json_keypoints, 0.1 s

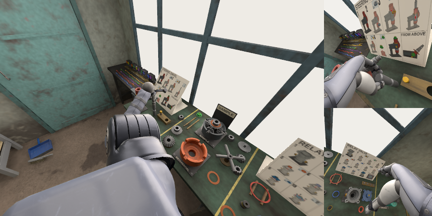R 501 -166 473, 0 0 -100, 100 0 0, 96, tips 15 -12 123, 21 106 124, 4 106 125, -13 107 122, -28 104 102. L 267 706 148, 0 -1 -100, -40 -92 1, 19, tips 15 -30 124, 24 -64 126, 6 -64 125, -10 -41 57, -22 -41 52. Base. Head 68 43. Camera 82 78 694, 28 68 -68, 93 -38 0
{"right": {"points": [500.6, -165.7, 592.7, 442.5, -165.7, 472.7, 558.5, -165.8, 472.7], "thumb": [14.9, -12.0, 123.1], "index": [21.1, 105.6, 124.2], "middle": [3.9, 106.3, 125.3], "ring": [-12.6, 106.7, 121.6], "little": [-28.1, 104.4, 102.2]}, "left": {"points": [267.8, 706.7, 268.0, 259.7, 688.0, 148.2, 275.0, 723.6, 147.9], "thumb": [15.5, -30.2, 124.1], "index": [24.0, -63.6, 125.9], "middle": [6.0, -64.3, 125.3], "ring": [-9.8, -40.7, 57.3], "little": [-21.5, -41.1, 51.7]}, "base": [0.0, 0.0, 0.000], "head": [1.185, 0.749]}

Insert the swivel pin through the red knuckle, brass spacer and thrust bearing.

{"right": {"points": [500.5, -166.5, 592.8, 442.4, -166.4, 472.8, 558.4, -166.5, 472.8]}, "left": {"points": [267.7, 706.6, 286.1, 262.9, 695.4, 166.2, 272.2, 717.0, 166.1], "thumb": [21.1, -72.7, 102.1], "index": [19.9, -38.8, 115.6], "middle": [5.1, -42.5, 114.5], "ring": [-10.4, -41.3, 57.0], "little": [-21.2, -41.1, 51.7]}, "base": [0.2, 0.0, 0.001]}
